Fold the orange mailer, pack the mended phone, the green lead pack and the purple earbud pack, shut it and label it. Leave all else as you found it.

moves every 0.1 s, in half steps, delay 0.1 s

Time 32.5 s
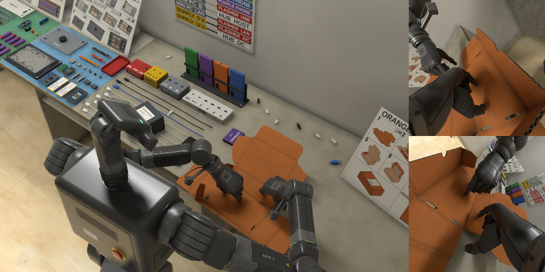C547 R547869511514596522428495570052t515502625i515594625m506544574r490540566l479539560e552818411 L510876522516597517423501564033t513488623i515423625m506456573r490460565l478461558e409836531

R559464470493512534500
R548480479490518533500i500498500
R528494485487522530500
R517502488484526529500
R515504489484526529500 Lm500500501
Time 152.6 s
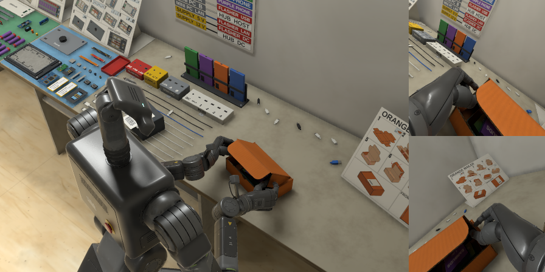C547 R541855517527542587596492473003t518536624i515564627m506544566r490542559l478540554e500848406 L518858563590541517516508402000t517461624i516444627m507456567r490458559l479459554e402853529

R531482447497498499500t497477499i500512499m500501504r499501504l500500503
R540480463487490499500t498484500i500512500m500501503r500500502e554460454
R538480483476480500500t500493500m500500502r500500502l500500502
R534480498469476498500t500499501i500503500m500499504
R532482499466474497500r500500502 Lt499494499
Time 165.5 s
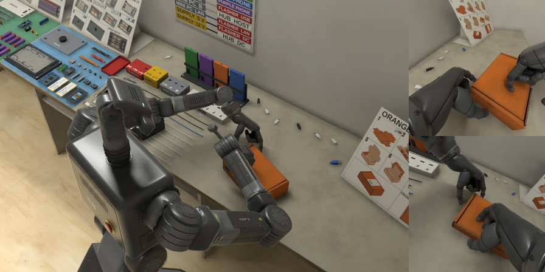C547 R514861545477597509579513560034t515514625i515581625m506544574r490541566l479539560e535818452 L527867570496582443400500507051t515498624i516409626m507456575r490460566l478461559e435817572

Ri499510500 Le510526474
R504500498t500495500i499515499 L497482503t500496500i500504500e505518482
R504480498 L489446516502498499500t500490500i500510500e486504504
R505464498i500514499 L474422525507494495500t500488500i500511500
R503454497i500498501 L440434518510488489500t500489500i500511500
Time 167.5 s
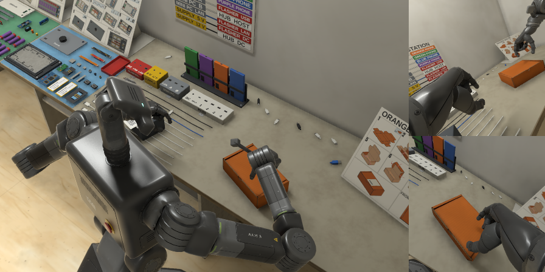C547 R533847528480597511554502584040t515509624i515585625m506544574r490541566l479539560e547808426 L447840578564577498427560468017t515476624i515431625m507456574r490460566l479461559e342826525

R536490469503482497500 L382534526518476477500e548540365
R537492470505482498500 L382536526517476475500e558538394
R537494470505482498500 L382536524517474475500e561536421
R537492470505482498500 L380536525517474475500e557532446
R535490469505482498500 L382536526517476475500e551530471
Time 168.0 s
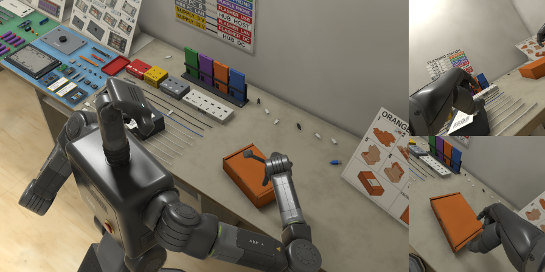C547 R542844520481598511540497592040t515509624i515585625m506544574r490541566l479539560e549803415 L418848585576560524449579465017t515476624i515431625m507456574r490460566l479461559e352835494

R535492469505484498500 L384536525517476475500e541528495
R535492471505482498500 L397540528516476478500e536526513
R537492470503482497500 L457554541511484484500e537530534
R534490474503484497500 L526562550e538532551
R523496483504490498500 L546546539e528524540
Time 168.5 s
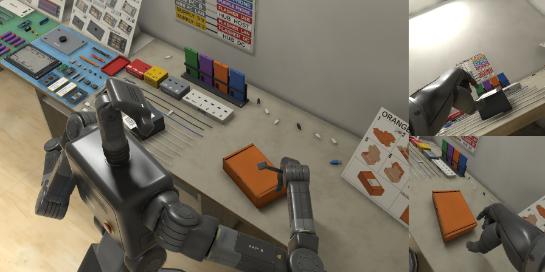C547 R550842512482598513525492596040t515509624i515585625m506544574r490541566l479539560e549799405 L397857593580542543469590469017t515476624i515431625m507456574r490460566l479461559e363842494

R513498494 L523520518e513510514
R502500499 L503502503e502500499
Le499500498
hold
hold
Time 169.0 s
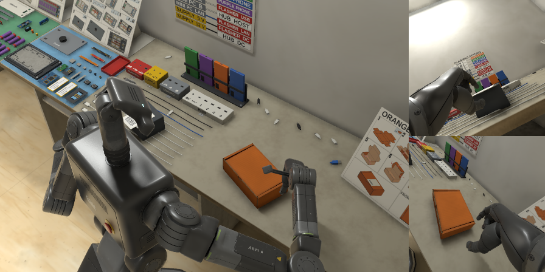C547 R552842510482597514522490597040t515509624i515585625m506544574r490541566l479539560e548798403 L402861597579542543469590469017t515476624i515431625m507456574r490460566l479461559e366845499

hold
R501502502 L502502504
hold
R501502502498500501500
hold
hold
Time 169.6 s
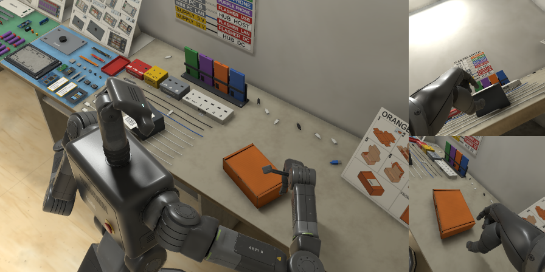C547 R552842511482597513522491597040t515509624i515585625m506544574r490541566l479539560e548798403 L402862597579542543469590469017t515476624i515431625m507456574r490460566l479461559e366846499

hold
L516498511t500496500i500504500
L529498522
R503500501 L539498529
L536500528t500497500i500503500
L523500518t500501500i499500500
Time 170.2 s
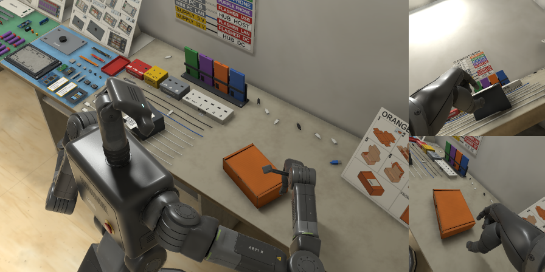C547 R552842511482597513522491597040t515509624i515585625m506544574r490541566l479539560e548798403 L406862601580542543469590469012t515472624i515434625m507457574r490460566l479461559e368847502

Lt501494499i501507498m500500499r500500499l500500499
Lt500500501i500501500m499500500r500499500l500500501
Lt500497500i500503500r500500499l500499500
Lt500490497i501509497m500500498r500500498l500500498
Lt500498500i500501500m501500500r500501500l501500500
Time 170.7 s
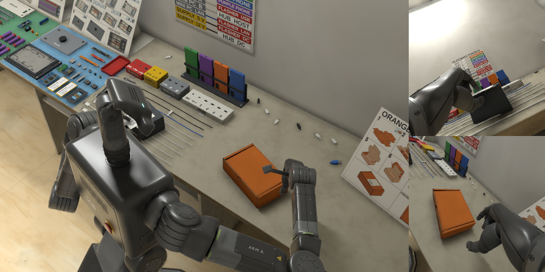C547 R552842511482597513522491597040t515509624i515585625m506544574r490541566l479539560e548798403 L409862603579542543469590469008t515470624i516438625m506457574r490459566l479461560e370848503

Li500499501m500500501r500500501l500500501
Lt499502502i499497503
Lt500498501i500501501
Lt500496500i501505500
Lt500495500i501506500
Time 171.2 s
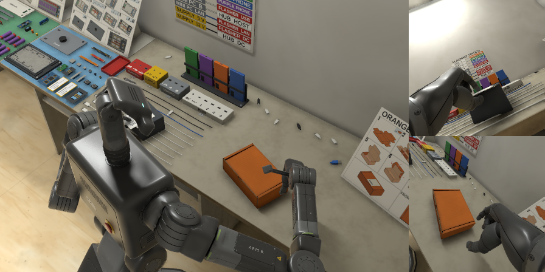C547 R552842511482597513522491597040t515509624i515585625m506544574r490541566l479539560e548798403 L409862603579542543469590469003t515466624i516440626m506457575r490460566l478461560e370848503

Lt500495500i501505500
Lt500496500i500504500
Lt500495500i500500499
Lt500498499i500504498
Lt500493498i501510497m500500498r500500498l501500498
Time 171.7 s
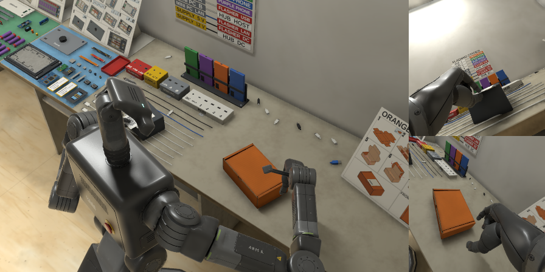C547 R552842511482597513522491597040t515509624i515585625m506544574r490541566l479539560e548798403 L409862603579542544469590469000t515461625i516444626m506457575r490460566l478461560e370848503

L501498502t501489496i502516495m500500497r500500497
L501498502t501487495i503516494l501500497
Lm500500497r500500497
Lm500500497r500500497l501500497
L500496500m500500497r500500497
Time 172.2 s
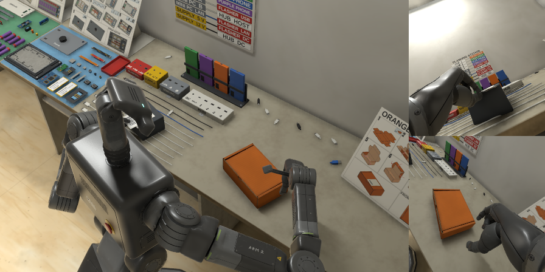C547 R552842511482597513522491597040t515509624i515585625m506544574r490541566l479539560e548798403 L409861603580542544469590469000t515458624i517446626m506457571r490460563l479460557e370848503

L497474497m500500497r500500497l500500498e485492491
L493450494m501500497r500500497l500500498e476486484
L496434491e474484481
L504432489m500500497r500499498l500499498e480486480
L515432489e485490480
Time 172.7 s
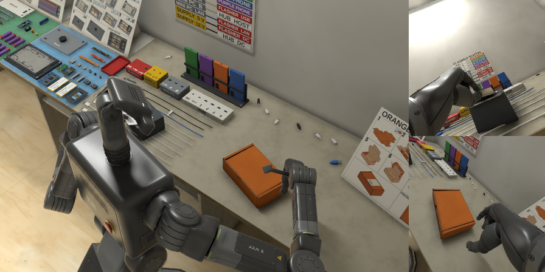C547 R552842511482597513522491597040t515509624i515585625m506544574r490541566l479539560e548798403 L408854602579543543469590469000t515458623i517448625m507456567r490460559l479460554e366845501

L519438489e486492484
L514460492t502489496m500499498r499499499l500499499e493494488
L507484497e498498496
Le502500499
Lr500499499l500499499
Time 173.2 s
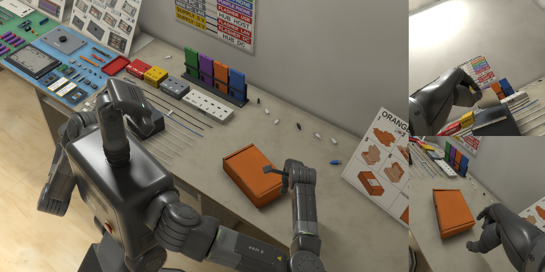C547 R552842511482597513522491597040t515509624i515585625m506544574r490541566l479539560e548798403 L411842599579543543469590469000t515458624i517448625m506456564r490459557l478459552e363843498

L501498502
hold
hold
hold
hold
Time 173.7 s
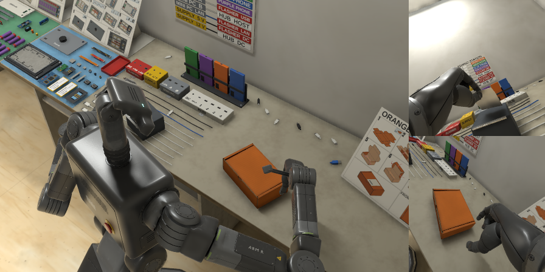C547 R552842511482597513522491597040t515509624i515585625m506544574r490541566l479539560e548798403 L411842600579542543469590469000t515458624i517448625m506455563r490458556l478458551e363843498

L539492480497500503500
L578486459493500505500
L602482444492502506500e508492453
L602482444492502506500e496488462
L603484446492502508500e466474478
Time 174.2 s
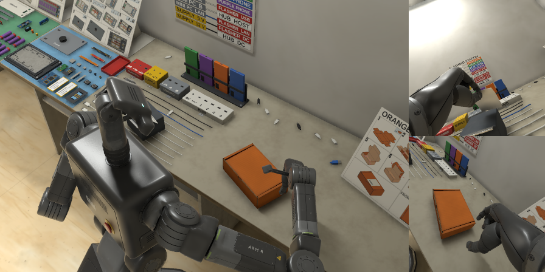C547 R552842511482597513522491597040t515509624i515585625m506544574r490541566l479539560e548798403 L423840593578546542467588466000t515458624i517448625m506455563r490458556l478458551e365843492

L601484447492500506500e441464500
L599486448492500506500e434462523
L597486448492500506500
L585486456493502505500t503489496r500499499
L571486462495502504500e416438642
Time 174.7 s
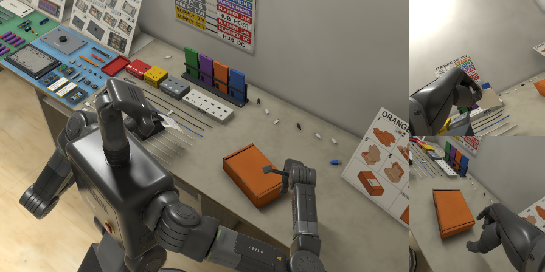C547 R552842510482597513522491597040t515509624i515585625m506544574r490541566l479539560e548798403 L448837579576553538462583460000t515458624i517448625m506455563r490458556l478458551e352835494

L564488467495502502500e428430678
L572490464493500503500e474450680
L586492458493500503500e532498643
L597498453e570544585
L603508450498500496500e593578527
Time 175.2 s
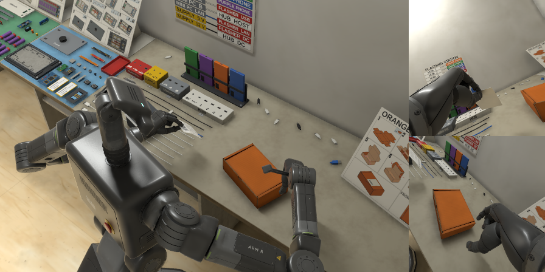C547 R552842511482597513522491597040t515509624i515585625m506544574r490541566l479539560e548798403 L466834569575557534459580456000t516458624i517448625m506455563r490457556l478458551e343825531

L604512452500500491500e602590484
L604514452503502488500e604584463
L603512455503502488500e604572454
L604514454503502488500e606562449
L604514454501502488500e605552445
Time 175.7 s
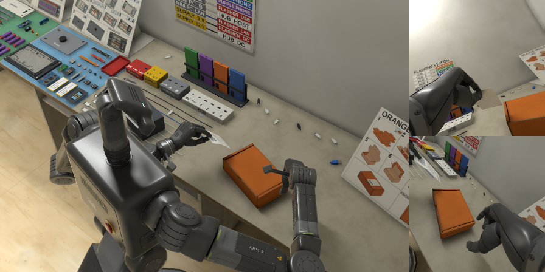C547 R552842511482597513522491597040t515509624i515585625m506544574r490541566l479539560e548798403 L492836557578552535465583457000t516458624i517448625m506455563r490457556l478458551e368845529

L602514453501502488500
L602512453501502488500e600526478
L602514453503502488500e598514520
L592522451502502490500e590504537
L580534443e582502512
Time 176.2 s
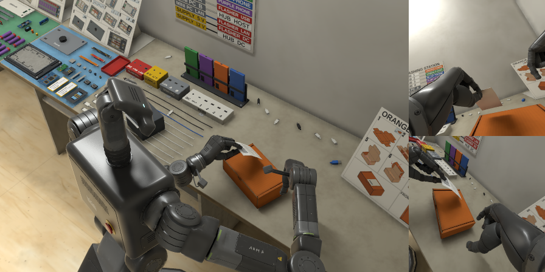C547 R552842510482597513522491597040t515509624i515585625m506544574r490541566l479539560e548798403 L518840545584543535473587459000t516458624i517448625m506455563r490457556l478458551e394854521

L547540449
L510542467
L482542484
L476542491
L479542492
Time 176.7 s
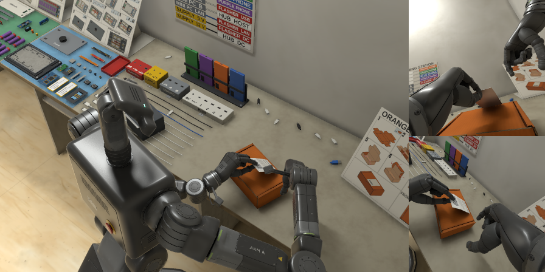C547 R553842510481597513522491597040t515509624i515585625m506544574r490541566l479539560e548798403 L528849534585540535475588459000t516458624i517448625m506455563r490457556l478458551e403854522

L483542492
L488532492t504489496
hold
L496502502
hold
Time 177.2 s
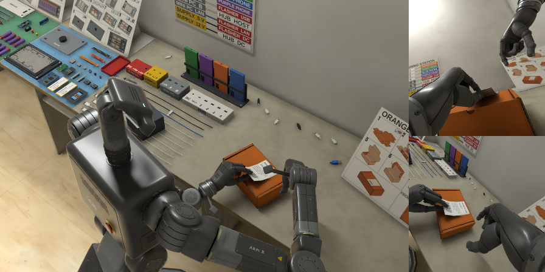C547 R553842511482597513522491597040t515509624i515585625m506544574r490541566l479539560e548798403 L525858532585541534474588459000t516458624i517448625m506455563r490457556l478458551e401854522

hold
hold
hold
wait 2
R492508526488492499500 L496498502
R485518550475486498500 L496498502501500497500
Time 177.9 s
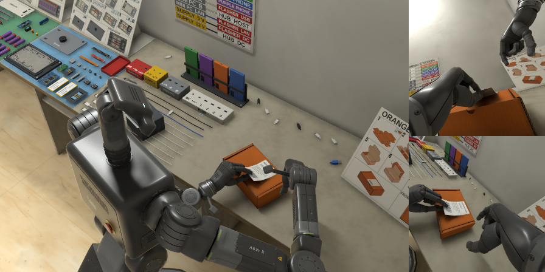C547 R552842511482597513522491597040t515509624i515585625m506544574r490541566l479539560e548798403 L525858533585541534474588459000t516458624i517448625m506455563r490457556l478458551e401854523

R480522568468482497500
R480522568468484497500 L499500503500500500500
R481522565468484497500
R480526563470484496500 L499498498
R472540565479488498500
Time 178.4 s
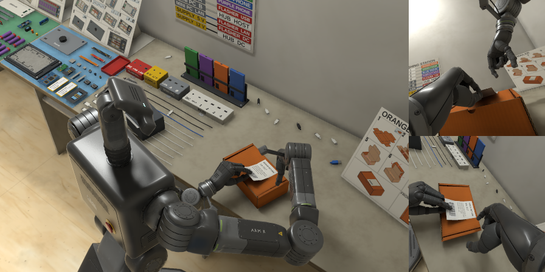C547 R549848524483598486509515598040t515509624i515585625m506544574r490541566l479539560e551798429 L524858533585540535475588459000t516458624i517448625m506455563r490457556l478458551e401854523

R468550562e478514580
R477546541499500498500e484514542
R490532517
R498524501
R499522498
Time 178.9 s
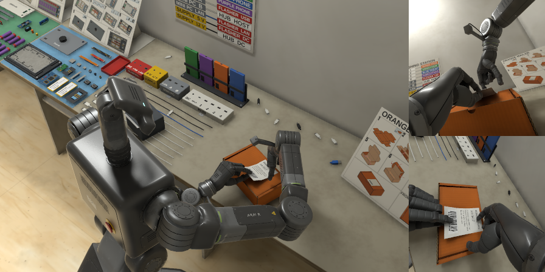C547 R544858536485596476504525597040t515509624i515585625m506544574r490541566l479539560e547801446 L524858533585540535475588459000t516458624i517448625m506455563r490457556l478458551e401854523

R499520494
R499518494
Ri500503501
hold
Ri500505501
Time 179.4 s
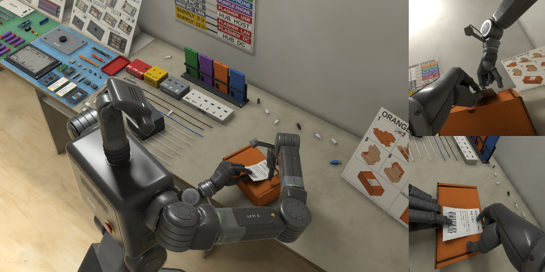C547 R544859537485597479505522598039t515509625i515581625m506544574r490541566l479539560e546802446 L524858533585540535475588460000t516458624i517448625m506455563r490457556l478458551e401854523

R495506489 Lt502494498i500506498
R489486485i500506501 L500498500t501500500i500501500
R476478480i500505500 L500496500t500501500i500499500
R464478477 Lt500502500i500499500
R464496477i500498500 Lt500502500i500498500
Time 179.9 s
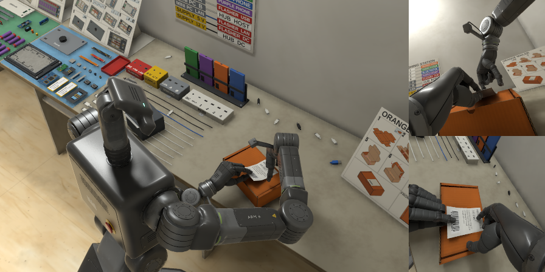C547 R542857534485596478505523597041t515509625i515587626m506544574r490541566l479539560e547801444 L525858533585540535475588460000t516459624i517447626m506455563r490457556l478458551e401854523

R475514483i500497500 L497496499t500503500i500497500
R485524491 Lt500508500i499494500m500500502r500501504l501502502
R489526496 L498496501t500509500i499494500m500501507r500501503l500501503
R491524495 L495498498t500508500m500500505r500502507l501502506
Ri500502500 L485498491t500504500m500500503r500501504l500501503
